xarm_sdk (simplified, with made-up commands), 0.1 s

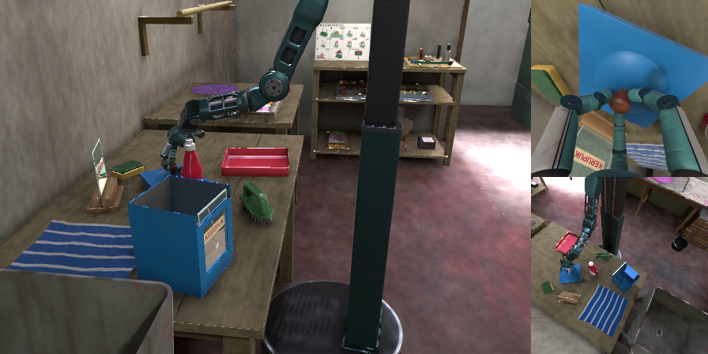R 568 44 840, 33 10 -94, -56 82 -11, 28, tips 0 -21 152, 20 12 152, -20 12 153. Base. Camera -139 1359 1431, 25 -88 -40, -96 -27 -1
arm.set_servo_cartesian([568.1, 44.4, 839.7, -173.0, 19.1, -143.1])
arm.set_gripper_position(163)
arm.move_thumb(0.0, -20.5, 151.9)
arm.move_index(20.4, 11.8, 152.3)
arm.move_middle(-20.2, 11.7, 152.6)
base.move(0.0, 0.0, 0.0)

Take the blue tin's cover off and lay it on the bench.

arm.set_servo_cartesian([568.2, 44.4, 833.6, -172.9, 19.1, -143.0])
arm.set_gripper_position(168)
arm.move_thumb(0.0, -21.2, 151.7)
arm.move_index(21.0, 11.5, 151.9)
arm.move_middle(-21.0, 11.5, 152.3)
